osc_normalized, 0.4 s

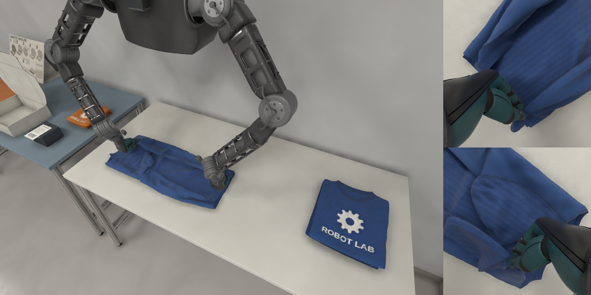R 78 -254 863, -88 1 -47, 47 0 -88, 0, tips 16 39 125, 22 53 126, 3 47 125, -13 46 122. L 61 262 858, -88 1 -48, -48 1 88, 0, tips 16 -39 125, 21 -53 126, 7 -50 125, -12 -47 122. Base. Camera 725 602 1745, -64 -34 -69, -46 89 0

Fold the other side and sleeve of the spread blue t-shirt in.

[0.021, 0.005, -0.023, -0.005, 0.014, 0.001, 0.99, 0.000, 0.000, 0.000, 0.000, 0.000, 0.000, 0.000, 0.000, 0.000, 0.000, 0.000, 0.000, 0.023, -0.003, -0.027, 0.000, 0.000, 0.000, 1.00, 0.000, 0.000, 0.000, 0.000, 0.000, 0.000, 0.000, 0.000, 0.000, 0.000, 0.000, 0.000, 0.000, 0.000, 0.000]
